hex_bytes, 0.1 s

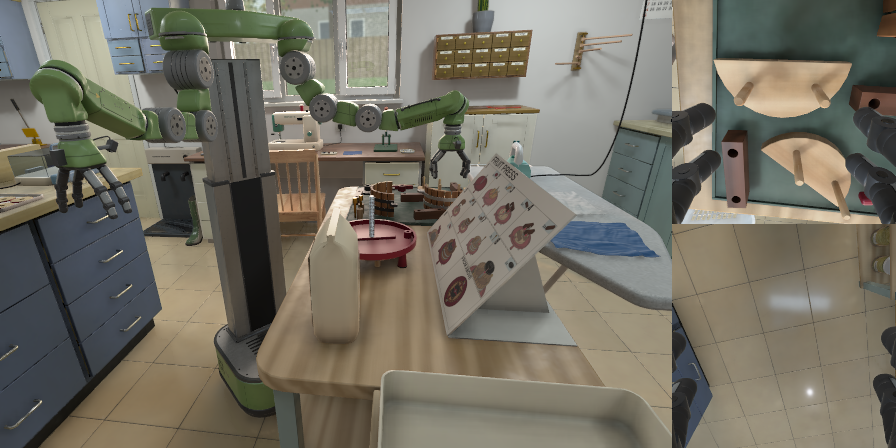R -542 246 768, 0 100 0, 94 0 -34, 126, tips 18 -74 147, 18 74 147, -18 74 147, -18 -74 147. L 417 350 1368, 0 100 0, -100 0 4, 92, tips 18 54 147, 18 -54 147, -18 -54 147, -18 54 147. Base. Camera 462, -1 37 93, 100 3 0

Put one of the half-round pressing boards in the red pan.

8008008008008008000008008008008008008008008008008008008007FC7FE83080080080044A800800800800800800800800800800800800800800800
